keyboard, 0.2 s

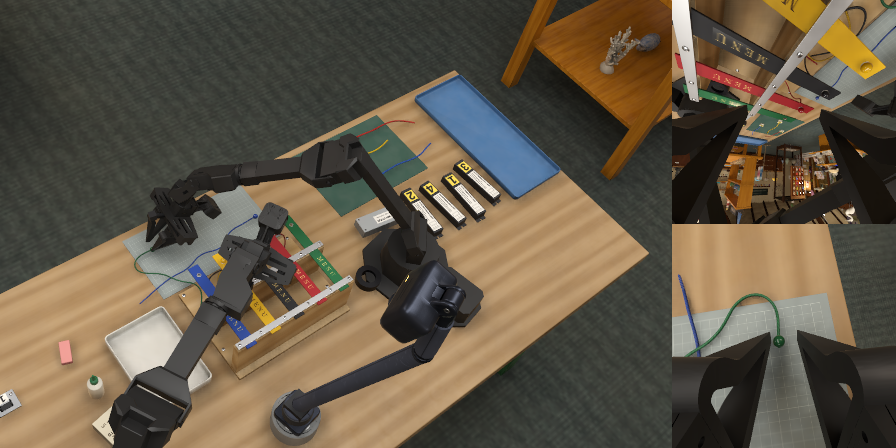R -179 1518 975, -45 85 -28, -53 -1 85, 24. L 68 1349 846, 23 81 54, -92 0 39, 66. Camera 2343, 13 81 57, 99 -15 0

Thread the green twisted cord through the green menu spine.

R> d3 f8 s1
